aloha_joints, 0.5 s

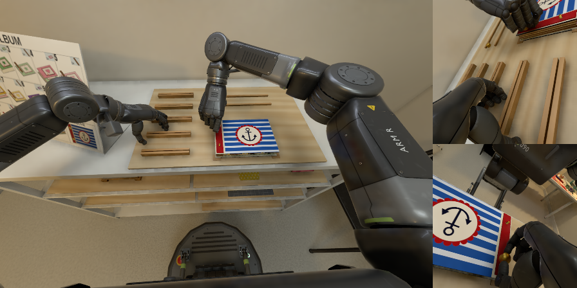R joints 101 11 -92 63 128 -104 -109, 474 -29 894, 0 0 -100, -97 25 0, 4, tips 17 32 106, 18 60 108, 7 43 69, -10 41 61, -21 40 55. L joints 75 62 -61 120 78 -66 11, 460 187 883, 1 0 -100, -70 71 -1, 69, tips 15 -5 124, 21 -89 125, 5 -89 125, -13 -89 122, -27 -92 108. Torso joints 197. Base. Head -3 47. Camera 141 -3 1270, 57 -4 -82, -5 -100 1
[1.315, 1.079, -1.064, 2.102, 1.368, -1.152, 0.185, 0.71, 0.015, -0.005, 0.124, 0.021, -0.089, 0.125, 0.005, -0.089, 0.125, -0.013, -0.089, 0.122, -0.027, -0.092, 0.108, 1.768, 0.195, -1.602, 1.103, 2.232, -1.816, -1.906, 0.05, 0.017, 0.032, 0.106, 0.018, 0.060, 0.108, 0.007, 0.043, 0.069, -0.010, 0.041, 0.061, -0.021, 0.040, 0.055, 0.197, 0.000, 0.000, 0.000, -0.054, 0.821]

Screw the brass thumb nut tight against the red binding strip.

[1.305, 1.081, -1.069, 2.102, 1.362, -1.145, 0.183, 0.72, 0.016, -0.006, 0.124, 0.021, -0.088, 0.125, 0.005, -0.089, 0.125, -0.013, -0.089, 0.122, -0.027, -0.092, 0.109, 1.790, 0.407, -1.633, 1.358, 2.273, -1.396, -1.357, 0.00, 0.018, 0.041, 0.101, 0.020, 0.049, 0.102, 0.007, 0.043, 0.063, -0.010, 0.041, 0.058, -0.021, 0.041, 0.052, 0.197, 0.000, 0.000, 0.000, -0.054, 0.820]
